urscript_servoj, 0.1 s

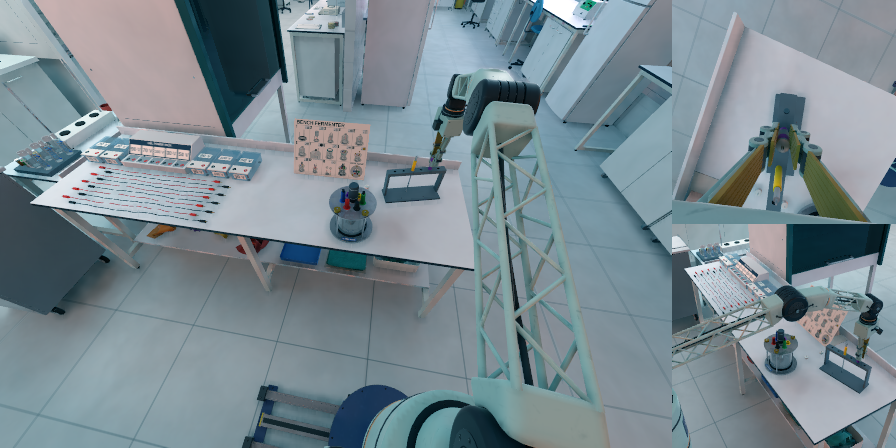R joints 4 75 36 0 69 71, 1124 -75 211, 0 0 -100, -96 -27 0, 21. Torso joints 321. Base. Camera 55 224 945, 62 11 -78, 18 -98 0
servoj([0.0671, 1.3087, 0.6247, -0.0042, 1.2030, 1.2327])
rq_move(225)
set_torso([0.321])
set_base([0.000, 0.000, 0.0000])

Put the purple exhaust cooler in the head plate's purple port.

servoj([0.0667, 1.2945, 0.6333, -0.0038, 1.2071, 1.2329])
rq_move(245)
set_base([0.000, 0.000, 0.0002])
